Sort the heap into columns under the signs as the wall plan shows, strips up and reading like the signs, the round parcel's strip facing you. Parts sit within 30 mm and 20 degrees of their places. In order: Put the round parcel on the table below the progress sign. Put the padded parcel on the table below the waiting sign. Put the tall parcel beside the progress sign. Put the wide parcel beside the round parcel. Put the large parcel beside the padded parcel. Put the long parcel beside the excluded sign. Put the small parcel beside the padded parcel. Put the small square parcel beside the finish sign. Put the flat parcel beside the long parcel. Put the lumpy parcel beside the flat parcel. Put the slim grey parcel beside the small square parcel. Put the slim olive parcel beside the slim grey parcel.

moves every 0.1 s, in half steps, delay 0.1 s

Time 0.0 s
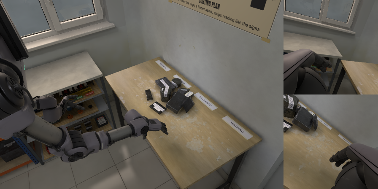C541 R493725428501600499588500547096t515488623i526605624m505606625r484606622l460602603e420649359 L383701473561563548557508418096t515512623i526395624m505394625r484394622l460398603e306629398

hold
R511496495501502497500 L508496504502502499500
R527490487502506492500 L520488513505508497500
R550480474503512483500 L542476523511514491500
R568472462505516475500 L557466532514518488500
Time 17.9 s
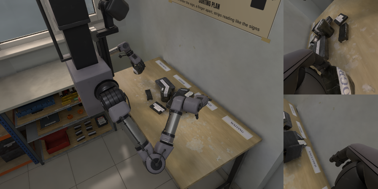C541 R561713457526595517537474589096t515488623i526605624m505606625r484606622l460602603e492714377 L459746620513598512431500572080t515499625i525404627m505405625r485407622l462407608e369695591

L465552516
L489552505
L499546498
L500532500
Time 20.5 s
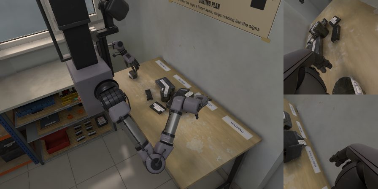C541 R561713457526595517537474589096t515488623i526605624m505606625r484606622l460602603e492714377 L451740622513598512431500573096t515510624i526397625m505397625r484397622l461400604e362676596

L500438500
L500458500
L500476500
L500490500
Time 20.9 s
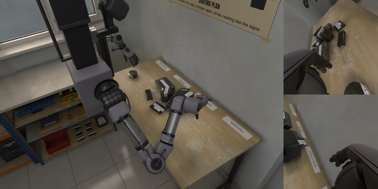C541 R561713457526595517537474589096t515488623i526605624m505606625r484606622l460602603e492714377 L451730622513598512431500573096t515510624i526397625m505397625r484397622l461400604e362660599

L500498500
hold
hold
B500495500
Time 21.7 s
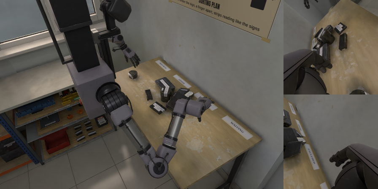C541 R567713447526595517537474589096t515488623i526605624m505606625r484606622l460602603e497714368 L457730612513598512431500573096t515510624i526397625m505397625r484397622l461400604e368660589

B500467500
hold
hold
hold
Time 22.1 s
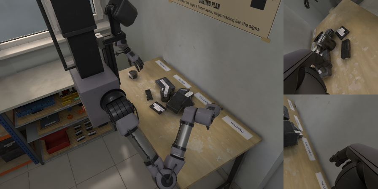C541 R571713439526595517537474589096t515488623i526605624m505606625r484606622l460602603e501714360 L461730604513598512431500573096t515510624i526397625m505397625r484397622l461400604e372660582

hold
hold
hold
hold
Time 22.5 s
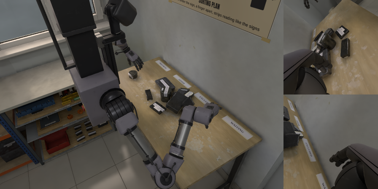C541 R571713440526595517537474589096t515488623i526605624m505606625r484606622l460602603e501714360 L461730605513598512431500573096t515510624i526397625m505397625r484397622l461400604e372660582

hold
hold
hold
hold
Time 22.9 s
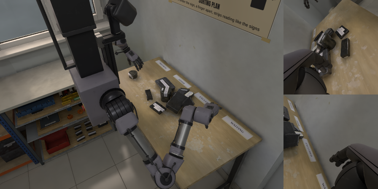C541 R571713440526595517537474589096t515488623i526605624m505606625r484606622l460602603e501714360 L460730605513598512431500573096t515510624i526397625m505397625r484397622l461400604e372660582

hold
Rr501492501l500499501
Rr503462496l504480506
Rr505438470l511449497
Rr504448450l512439470
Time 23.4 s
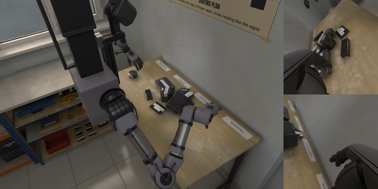C541 R571713440526595517537474589096t515488623i526605624m505606625r488565615l466577609e501714360 L460730605513598512431500573096t515510624i526397625m505397625r484397622l461400604e372660582

Rr501474455l507461452
Rr500496474l502487464
Rr500500491
Rr500501496l500500495
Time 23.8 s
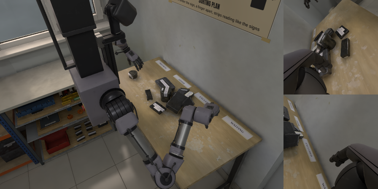C541 R571713440526595517537474589096t515488623i526605624m505606625r489540568l473537563e501714360 L460730605513598512431500573096t515510624i526397625m505397625r484397622l461400604e372660582

R498502508500496500500t500503501i500497501m500497500r500500498l500501497
R496504519497490499500t500507501i499493501m500493500
R492510539494482499500t500509501i499491501m500490500
R489516563494472499500t500510500i499490500m500489500
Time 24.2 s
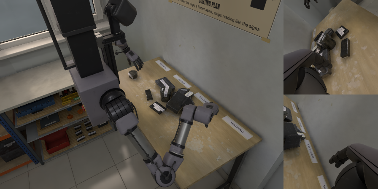C541 R570714444525595517531476592090t515495624i525598626m505600625r489540566l473538560e502719369 L461730605513598512431500573096t515510624i526397625m505397625r484397622l461400604e372660582

R485520582492462498500t500510500i499491500m500489500
R481524599489452498500t500511500i499490500m500489500
R479526610489448498500t500511500i499490500m500490500
R478526613489448498500t500511500i499490500m500490500
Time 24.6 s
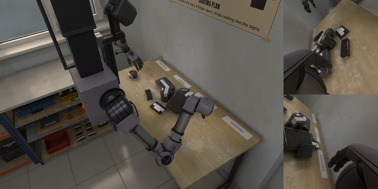C541 R566719464521596518499482598063t515508624i524585626m505586625r489540566l473538560e503728403 L461730605513598512431500573096t515510624i526397625m505397625r484397622l461400604e372660582

R477528611487448499500t500511500i499490500m500489500
R477528611486446497500t500504500i500499500m500498500l500500499
R477526611488446496500t501516498i499493499m500492498r500500498l500500498
R477526614489446498500t500499500i500497500m500498500r500501500l500500499
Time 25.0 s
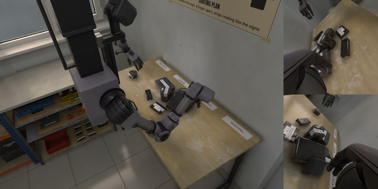C541 R561725487516597517462491592044t515519624i523578626m505577625r489540566l473538559e502722435 L460730605513598512431500573096t515510624i526397625m505397625r484397622l461400604e372660582

R477526611489448498500t500501500m500497500r500500501
R478526608489448498500t499496501r500500501l500500501
R481534594491456497500
R486548574493466497500
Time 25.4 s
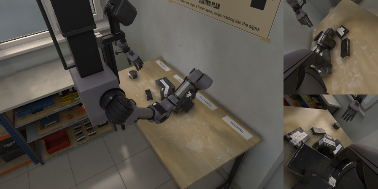C541 R556731509512598514431498572041t515519624i523575626m505574625r489540566l473538559e502709455 L461730605513598512431500573096t515510624i526397625m505397625r484397622l461400604e372660582

R494552545496480498500
R501544516
R503530505
R503516501
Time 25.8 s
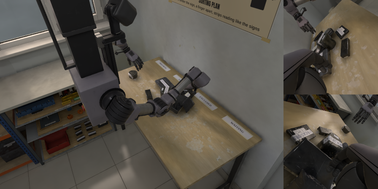C541 R555740515511598513425500566041t515519625i523575626m505574625r489540566l473538559e502706458 L461730605513598512431500573096t515510624i526397625m505397625r484397622l461400604e372660582

hold
R502500499500500500500
hold
R500504500
R500512500
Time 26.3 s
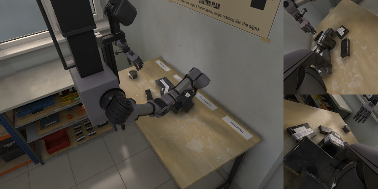C541 R555741515512598513425500566041t515519625i523575626m505574625r489540566l473538559e503706458 L461730605513598512431500573096t515510624i526397625m505397625r484397622l461400604e372660582

R501522502
R504528502
R504534502
R504536502
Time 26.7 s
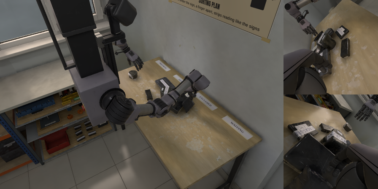C541 R556746516511598513425500566041t515519625i523575626m505574625r489540566l473538559e503707457 L461730605513598512431500573096t515510624i526397625m505397625r484397622l461400604e372660582

R502532503
R501524502
R503516501t500505500i500495500m500497501
R503510498t500506500i499494500m500496501
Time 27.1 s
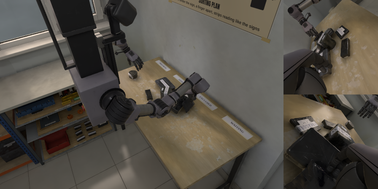C541 R556752516511599513425500566039t515520625i523574626m505574625r489540566l473538559e503707456 L460730605513598512431500573096t515510624i526397625m505397625r484397622l461400604e372660582

R505502497t500506500i499493500m500495500
R507500496t500505500i499493500m500494500
R508502494t500505500i499493500m500494500
R509502492t500505500i499493500m500494500
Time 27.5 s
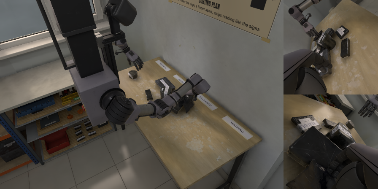C541 R558752515511598513425500566024t515527625i522565626m505567626r489540566l473538559e504707456 L460730605513598512431500573096t515510624i526397625m505397625r484397622l461400604e372660582

R509502492t500505500i499493500m500494500
R511504491t500505499i499492499m500494499
R507504493t500506500i499491499m500494500
Rt500506500i499492499m500494500
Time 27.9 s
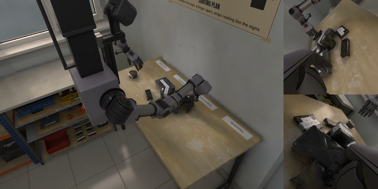C541 R560753514511598513425500566014t515530625i521558626m505560626r489540566l473538559e506706455 L461730605513598512431500573096t515510624i526397625m505397625r484397622l461400604e372660582

Rt500507500i499492499m500494500
Rt500504499i499492499m500493499
Ri500496499m500493499
Rm500493499
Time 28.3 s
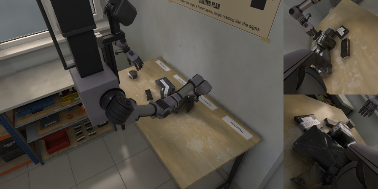C541 R560753514511598513425500566009t515530626i521553626m505554626r489540566l473538559e506706455 L460730605513598512431500573096t515510624i526397625m505397625r484397622l461400604e372660582

Rm500493499
Rt501509498i500496499m500498499
Rt501513497i499493498m500497497r500500499l500500499
Rt501517495i499491497m500495496r500500497l500500497
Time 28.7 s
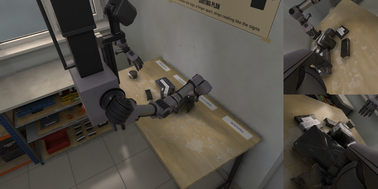C541 R559753514511598513425500566007t515531625i521553626m505552626r489540566l473538559e506706455 L460730605513598512431500573096t515510624i526397625m505397625r484397622l461400604e372660582

Rt501517495m500493496
R502498499m500494497r500500497l500500498
R502488499r500500497l500500498
R500474500l500500498
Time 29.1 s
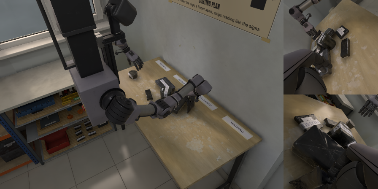C541 R560752513511598513425500566004t516533625i521552626m505551625r489540562l473538556e506706455 L460730605513598512431500573096t515510624i526397625m505397625r484397622l461400604e372660582

R500458500r500500497l500500498
R500448500l500501498
R501440502r500501497l500501498
R501440502l500501498
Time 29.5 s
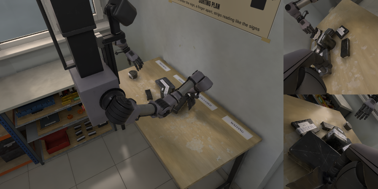C541 R560742513512598513425500566004t516533625i521552626m505551625r489540559l473539553e506705456 L460730605513598512431500573096t515510624i526397625m505397625r484397622l461400604e372660582

R500452500r500501498l500501498
R500468500r500501498
R500484500l500501499
R500494500r500501499l500501499
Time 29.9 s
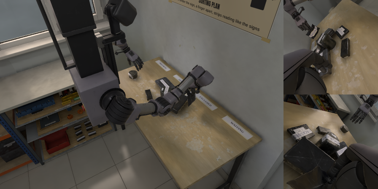C541 R560734514512598513425500566004t516533625i521552626m505551625r488542556l472540551e507703457 L460730605513598512431500573096t515510624i526397625m505397625r484397622l461400604e372660582

hold
Rr500501500
hold
hold
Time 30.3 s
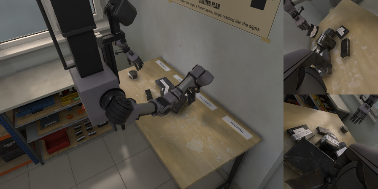C541 R559734513511598513425500566004t515533625i521552626m505551625r488543556l472540551e507703457 L460730605513598512431500573096t515510624i526397625m505397625r484397622l461400604e372660582

hold
hold
hold
hold
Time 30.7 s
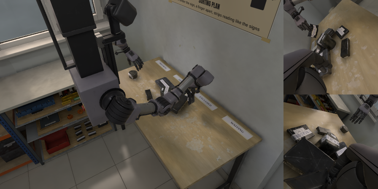C541 R559734513511598513425500566003t515533625i521552626m505550625r488543556l472540551e507703457 L460730605513598512431500573096t515510624i526397625m505397625r484397622l461400604e372660582

hold
hold
hold
hold
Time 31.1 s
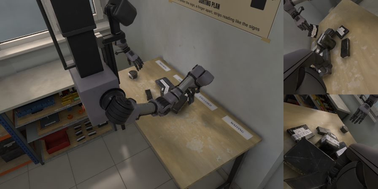C541 R559734513511598513425500566003t515533625i521552626m505550625r488543556l472540551e507703457 L460730605513598512431500573096t515510624i526397625m505397625r484397622l461400604e372660582

hold
hold
hold
hold
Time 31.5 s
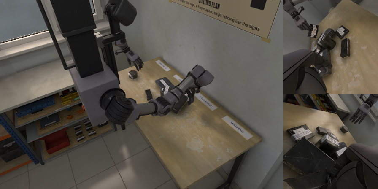C541 R560734513511598513425500566003t515533625i521552626m505550625r488543556l472540551e507703457 L460730605513598512431500573096t515510624i526397625m505397625r484397622l461400604e372660582

hold
R506500494502506499500
R512500485504516495500
R519504471507526493500
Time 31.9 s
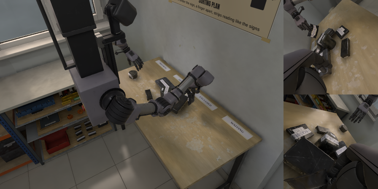C541 R561734512514598514428500570003t515533625i521552626m505550625r488543556l472540551e506705456 L461730605513598512431500573096t515510624i526397625m505397625r484397622l461400604e372660582

R526506459509536489500
R532506450513546487500
R536506445514552486500
R537506444514552486500
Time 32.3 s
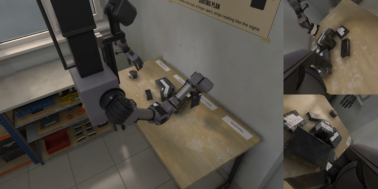C541 R568735502527595516454498589003t515533625i521552626m505550625r488543556l472540551e500717447 L460730605513598512431500573096t515510624i526397625m505397625r484397622l461400604e372660582

R537506444513552484500
R539506446513552484500
R539508446513554484500
R539506446513554484500
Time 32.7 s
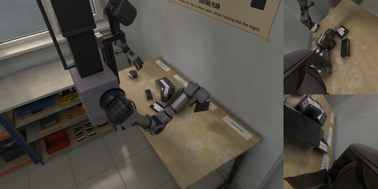C541 R577736491543590512490492599003t515533625i521552626m505550624r488543556l472540551e492726438 L460730605513598512431500573096t515510624i526397625m505397625r484397622l461400604e372660582

R537506447513552484500
R539506446513554484500
R540508447513554484500
R538508449513554484500
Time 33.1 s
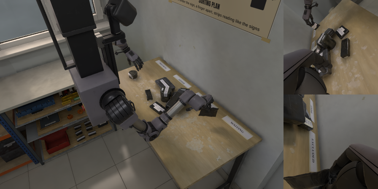C541 R585737479554584502527481594003t515533625i521552626m505550624r488543556l472540551e485731433 L460730605513598512431500573096t515510624i526397625m505397625r484397622l461400604e372660582

R538508449513554484500
R541506449513554484500
R541506449513554484500
R539508450512552482500
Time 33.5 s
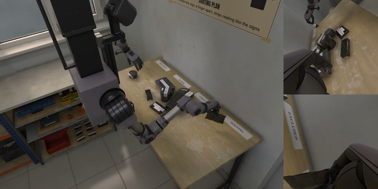C541 R594738467561578488558467575003t515533625i521552626m505550625r488543556l472540551e480733431 L460730605513598512431500573096t515510624i526397625m505397625r484397622l461400604e372660582

R535508455512548485500
R534506461510544486500
R535506462508542487500
R530508466509536489500
